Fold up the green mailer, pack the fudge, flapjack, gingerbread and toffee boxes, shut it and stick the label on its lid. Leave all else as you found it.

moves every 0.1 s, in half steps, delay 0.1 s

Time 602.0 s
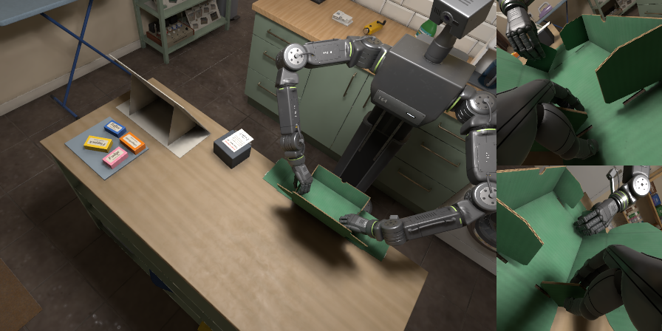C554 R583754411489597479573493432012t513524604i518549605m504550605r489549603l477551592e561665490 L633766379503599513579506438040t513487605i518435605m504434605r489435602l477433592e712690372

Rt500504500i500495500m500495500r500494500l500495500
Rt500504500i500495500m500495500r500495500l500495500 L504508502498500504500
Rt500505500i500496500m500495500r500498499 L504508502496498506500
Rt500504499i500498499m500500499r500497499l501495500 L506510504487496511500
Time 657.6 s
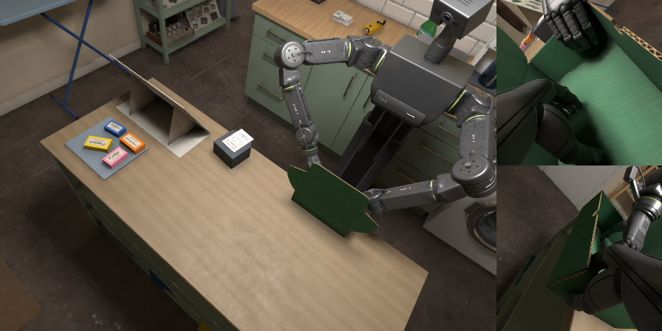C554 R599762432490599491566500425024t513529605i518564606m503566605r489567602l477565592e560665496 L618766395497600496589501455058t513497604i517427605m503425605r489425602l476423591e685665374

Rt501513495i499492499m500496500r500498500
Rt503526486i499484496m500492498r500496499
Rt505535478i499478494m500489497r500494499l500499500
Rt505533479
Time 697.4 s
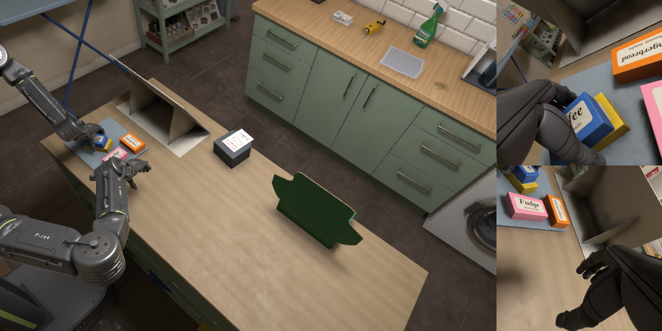C554 R433738401517599498510500600058t513504605i517575605m504575605r489575602l477577591e435673308 L379760456500600499489499401073t512504605i518418605m503418605r490418602l477418589e316670457

hold
hold
Lt500498500i500503500m500502500r500502500l500503501
Lt500495500i500505500m500505500r500504500l500504502
Li500505500l500505502
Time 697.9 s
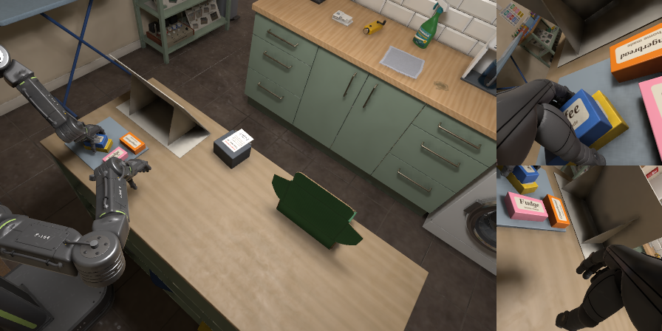C554 R433738401517599498510500600058t513504605i517575605m504575605r489575602l477577591e435673308 L379761456500600500489500401071t513502605i518420605m503419605r490418602l477420590e316670457

Lt500496500i500505500m500505500r500504500l500506501
Lt500496500i500505500m500505500r500504500
Lt500496500i500505500m500505500r500504500l500506500
Lt500496500i500505500m500505500r500504500l500505500
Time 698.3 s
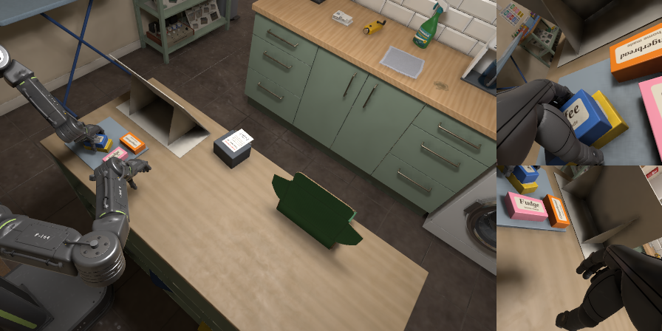C554 R433738401517599498510500600058t513504605i517575605m504575605r489575602l477577591e435673308 L379761456500600499489500401059t513497605i518426605m503426605r490424602l477428592e316670457

Lt500496500i500501500m500505500r500504500l500505500
Lt500496500i500499500m500505500r500504500l500506500
Lt500499500i500501500m501500500r500506500l500501500
Lt500492500i500506500m500502499r500506500
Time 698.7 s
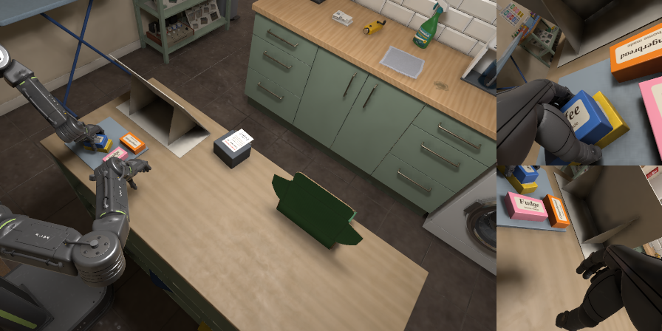C554 R433738401517599498510500600058t513504605i517575605m504575605r489575602l477577591e435673308 L379761456500600499489500401054t513494605i518428605m503429606r490428602l477435592e316670457

Lt501483499i500510500m500504499r500502500
Lt501477497i500511499m500506499r500502499
Lt501478497
L496502502t501478497i499512499m500507499l500501500
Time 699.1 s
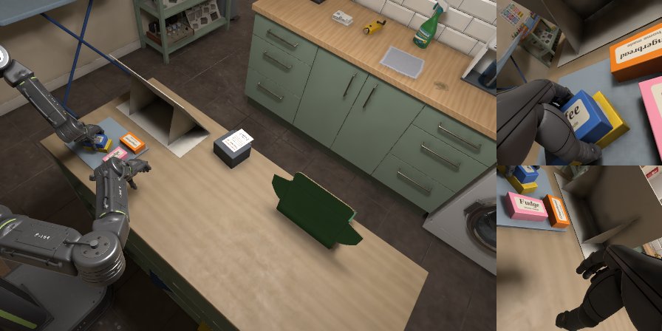C554 R433738401517599498510500600058t513504605i517575605m504575605r489575602l477577591e435673308 L379761456500600499489499401050t513492605i518430605m503429605r489429602l477433592e316670457

Lr500503500
Lt500479497
hold
L494502500
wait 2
Rt500494500i500506500m500506500r500507500l500505498 L494486500e527504484
Rt500488499i500509500m500512500r500511500l500509496 L492468501e523490484
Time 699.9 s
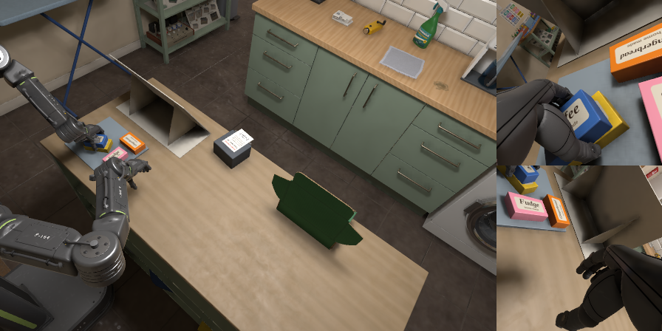C554 R433738401517599498510500600059t513504605i517575605m504575605r489575602l477577591e435673308 L380761456500600499489500401050t513492605i517430605m503429605r489429602l477434592e316670457

Ri500511500m500512500l500509496 L490442503
Rt500493499r500507500 L484424505502502500500
Ri500504500 L471420508502512500500
L459430513500524500500
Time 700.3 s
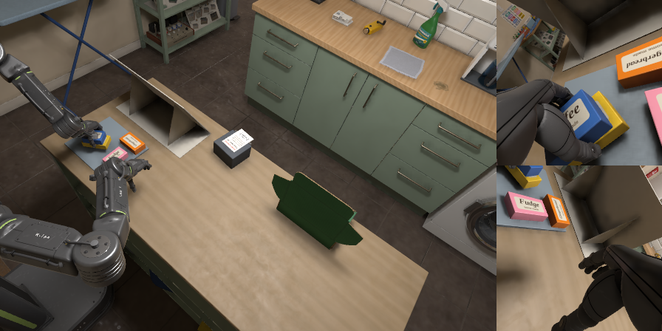C554 R433738401517599498510500600081t513492604i517587605m504587605r489587602l477586587e435673307 L378752456500600500489500401050t513492605i517430605m503429605r489429602l477434592e312662457

L442450517500544500500e445468514
L428470522500560500500e420488526
L420480524500570502500t499479497i500512499r501503500e393522537
R490502503498498500500 L416486525500574502500e368548541
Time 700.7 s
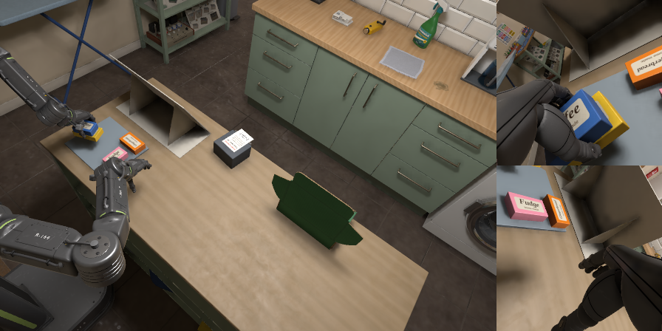C554 R433738401517599499510500600081t512491604i517586605m504588605r489588602l477586587e435673308 L370744459501600500465500406050t513492605i517430605m503429605r489429602l477434592e294658462

R474504518498484502500e508504527 L416488527500576500500e357566532
R455508538496466506500e512508547 L413488529500576500500e360564517
R433512559495448508500e514508571 L413488529500576498500e374554500
R420514574495434512500 L416488527500578500500e387544489
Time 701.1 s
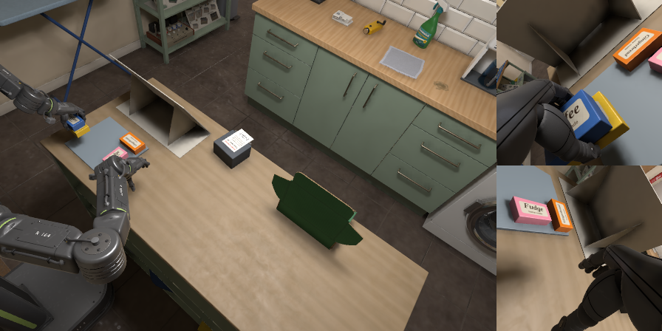C554 R430739405516599499499501600081t512491604i517586605m504588605r489588602l477586587e436673313 L358742463500600500430499429050t512492605i517430605m503429605r490429602l477434592e265668466

R411514581495428512500 L413488529500578500500e403534480
R411514585495424512500 L413484529500578500500e420530477
R411512587495424512500 L413482529500576498500
R412514589497424512500 L415478529500574498500
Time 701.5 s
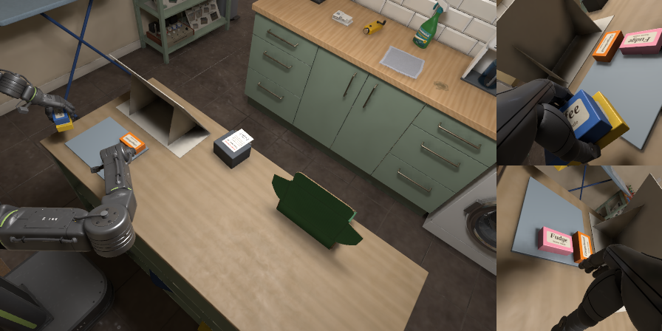C554 R418741418510599500460504592081t513491604i517586605m504588605r489588602l477586587e437670331 L345740468499600500406499465050t512492605i517430605m503429605r490429602l477434592e243674460

R412514589497426514500 L426478526500564498500
R415520583497430514500 L440480519498552498500
R420530576499442512500 L461486511498534498500
R429540562499456510500
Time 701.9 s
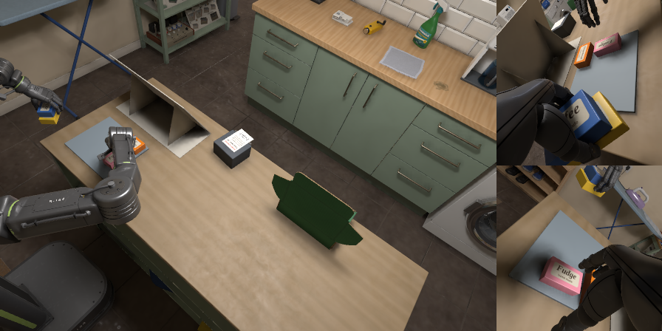C554 R405744432503600499427503569081t513491604i517586605m504588605r489588602l477586587e435677350 L334737472500600501400500499050t512492605i517430605m503429605r490429602l477434592e234677455

R450534542502472506500 L490496501
R470520520
hold
R492502497500500498500
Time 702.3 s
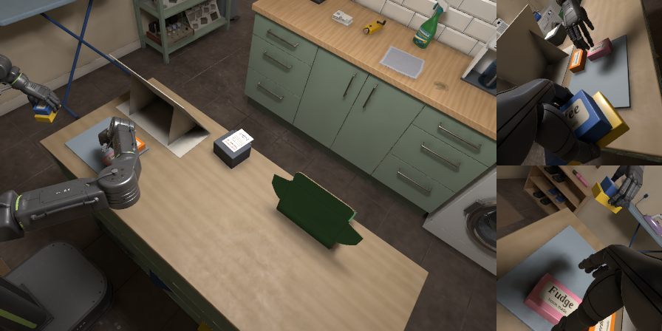C554 R398749440499600500417500556081t513491604i517586605m504588605r489588602l477586587e432683358 L333736473500600500400500504050t512492605i517430605m503429605r490429602l477434592e233677454

hold
hold
hold
hold
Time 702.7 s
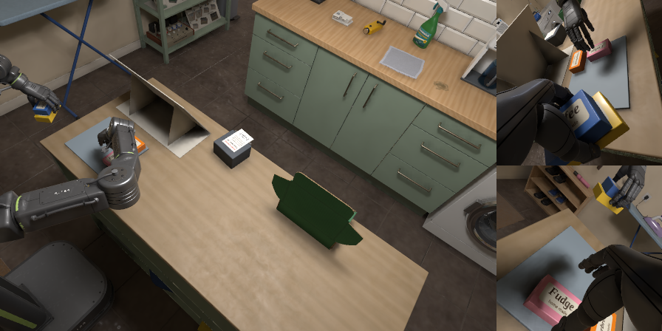C554 R398749439500600500417500556081t513491604i517586605m504588605r489588602l477586587e432682358 L333736472500600500400500504050t512492605i517430605m503429605r490429602l477434592e233677454

R496526500t500508501i500497500m500495500r500495500l500496502
R498550498500502498500i500497500e495540508 Lt500480497r500503500
R496568496m500495500r500495500 Le546486528
R496570496500502498500t500504500i501501499m500495500r500495500 Lt500481498i500511499
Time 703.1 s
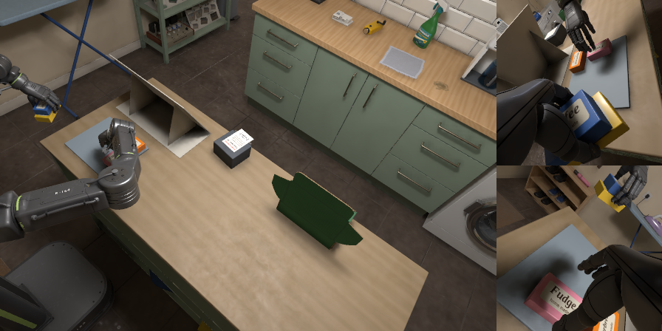C554 R398753439500600500418500557071t513498605i517580607m504584605r489583602l477583588e432685359 L333736472500600500400500504050t512492605i517430605m503429605r490429602l477434592e233678454

R494556496t500504500i501503498m500495500r500495500l500503499 Lt500482498m500506500
R496540496t500504500i500504498m500495500r500495500
Rt500504500i500508498m500495500r500495500l500499500 Li500510499
Rt500504500m500495500r500495500l500496502
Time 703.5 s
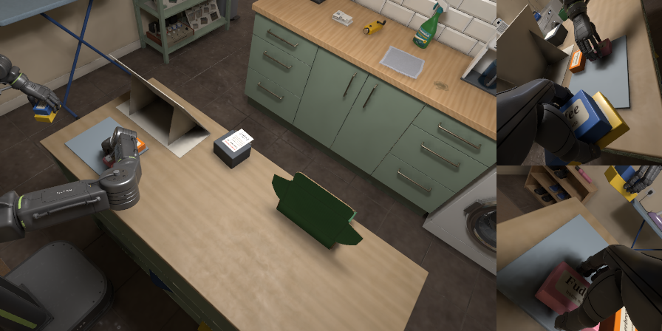C554 R398762439500600500418500557063t513503605i517579607m504578605r489578602l477584588e431688360 L333736472500600500400500504050t512492605i518430605m503429606r490429602l477434592e233677454

Rt500504500m500495500r500495500l500495502
Rt500504500m500495500r500495500l500495502
Rt500504500m500495500r500495500l500495502
Rt500504500m500495500r500495500l500495501
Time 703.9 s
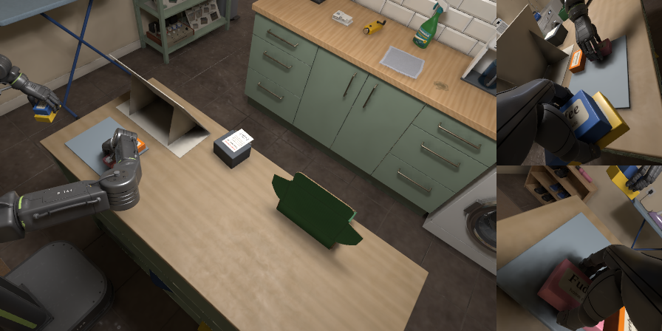C554 R398762439500600500418500557059t513507605i518587605m504572605r489571602l477576591e431689360 L333736472500600500400500504050t512493605i518430605m503429606r490429602l477434592e233677454

Rm500495500r500495500l499495500
Rt500499500m500498500r500499500
R494500498t500506500i500497501r500505500l500503500
Rt500514499i500493502m500498500
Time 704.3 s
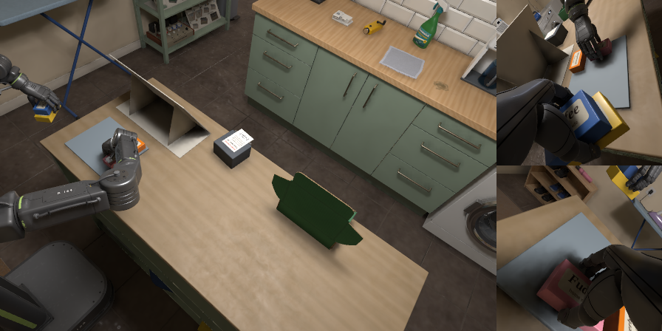C554 R398762439500600500418500557057t513508605i518587605m504568605r489568602l477570592e431689360 L333736472500600500400500504050t512493605i518430605m503429606r490429602l477434592e234677454

R494488500t501519497i500491502m500497499
R496468500m500494499r501500500
R498444506500506500500t500513498i500494501m500489498r500497500l500498500
R501428512500516500500t499512498i500495500m500485497l500498500
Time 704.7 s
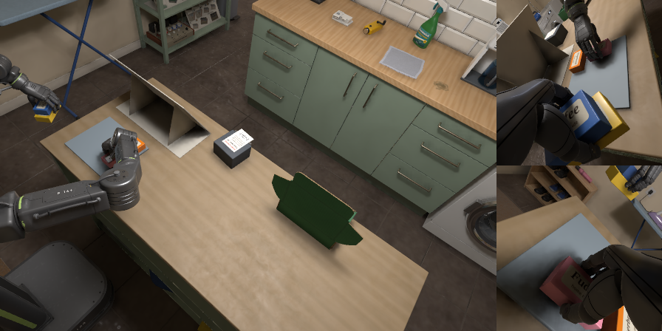C554 R398760439500600500418500557047t514516604i518578607m503573606r490573602l477574592e431687359 L333736472500600500400500504050t512493605i518430605m503429606r490429602l477434592e234677454

R506432521500536498500m500484497r500496500
R510452527500558498500t498514497i500498499l499500499e500462502 Le546486528
R511474533500576498500t498515497i500501500r500497500l499501499e493454511
R513486535500586500500e484446525
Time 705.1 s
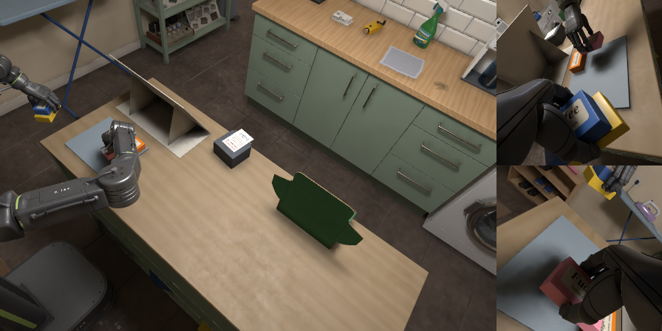C554 R400751443500600500432501573046t514514604i517574607m502571605r489571602l478569593e431678359 L333736472500600500400500504050t512493605i518430605m503429606r490429602l477434592e233677454

R513492535500590500500i500499500m502487498l499506498e482458527
R513494535500592500500e484484527
R513496535500592498500e486506529
R515496537502594498500e485516531
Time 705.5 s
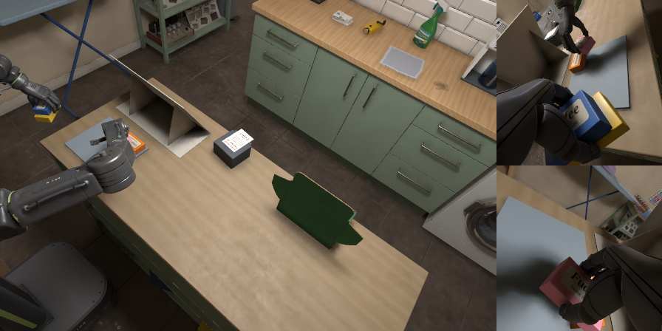C554 R404749449500600498475502597046t514514604i517574607m503571606r489571602l477572593e428669364 L333736472500600500400500504050t512493605i518430605m503429606r490429602l477434592e233678454

R517496538502594498500t497515497
R519496538504594498500
R519500540502594498500
R519506542502592496500e461532561
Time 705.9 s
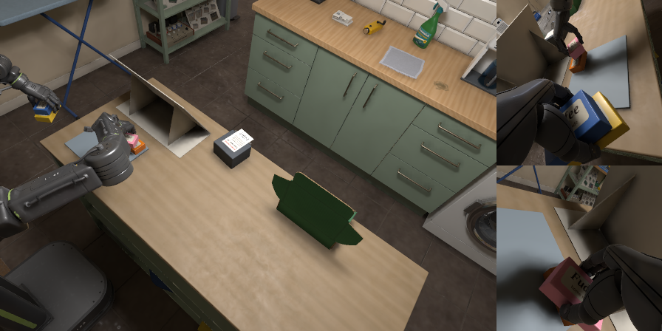C554 R408749455500600499526501597046t513514604i517574607m504571606r489571602l477572592e424670370 L333736472500600500400500504050t512493605i518430605m503429606r490429602l477434592e233678454

R515508537500576498500
R508506523500550498500
hold
hold
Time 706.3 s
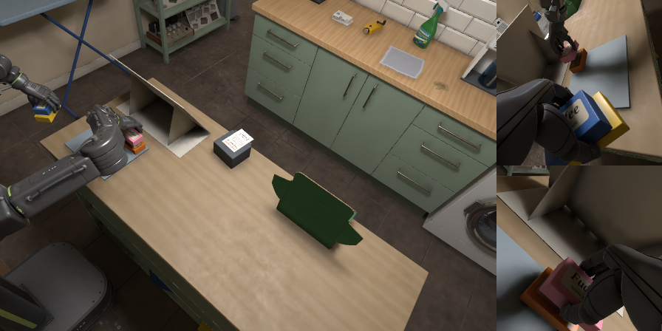C554 R411749461500600499561501580046t513514604i517574607m504571606r489571602l477573592e419672377 L333736473500600500400500504050t512493605i518430605m503429606r490429602l477434592e233677454

R496500496500502498500
hold
hold
hold
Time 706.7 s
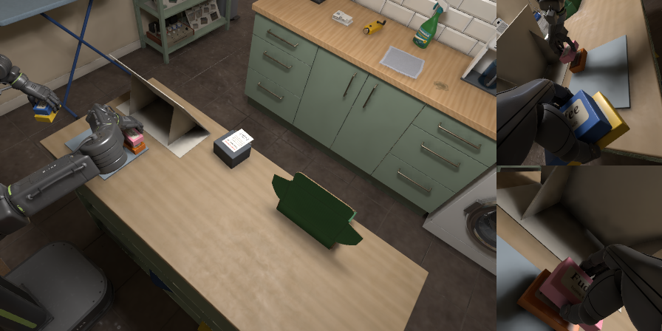C554 R412749461501600500562500578046t513514604i517574607m504571606r489571602l477573592e419672377 L333736472500600500400500504050t512493605i518430605m503429606r490429602l477434592e233677454

hold
R494516500
R494530500
R494534498 Lt501481498m501506499
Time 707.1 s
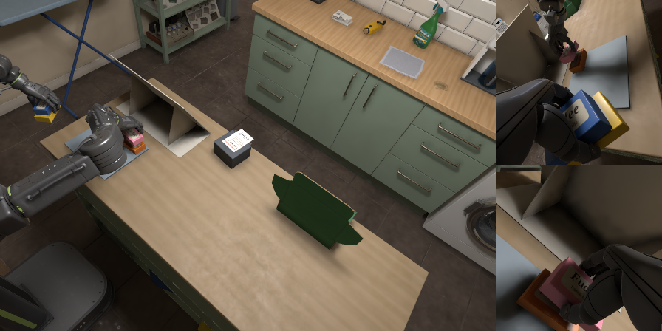C554 R412750461501600500562500578046t513514604i517574607m504571606r489571602l477573592e419673378 L333736472500600500400500504050t512493605i518430605m503429606r490429602l477434592e233677454

R494528496
R494518496
hold
hold
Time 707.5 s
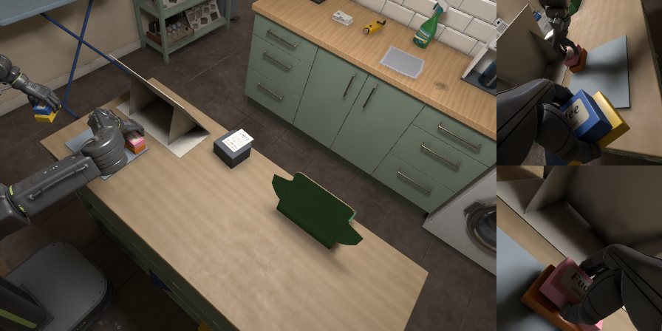C554 R412755461501600500562500578046t513514604i517574607m504571606r489571602l477574592e419676378 L333736472500600500400500504050t513493605i518430605m504430606r490429602l477434592e233677454

hold
R494502498t498511498m501490498r500498500l500501500
Rt499504500m500497500r500499500
Rt500499500i500501500m500501500r500501500
Rt500499500i500502500r500502500l500501500
